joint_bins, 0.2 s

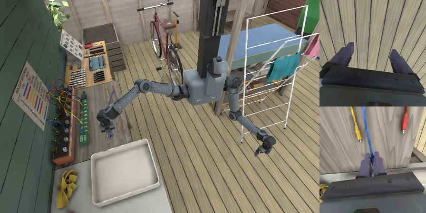R joints -11 132 -45 59 -50 63 65, 256 -822 869, 6 -3 -100, -13 99 -4, 11. L joints 14 4 20 84 -8 -99 -12, 494 392 442, 0 0 -100, 0 100 0, 94. Torso joints 103. Base. Camera 1092 -520 1976, -67 7 -74, 20 98 -9

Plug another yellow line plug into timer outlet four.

122 135 121 114 127 142 124 0 128 128 128 128 128 128 128 255 128 128 128 128
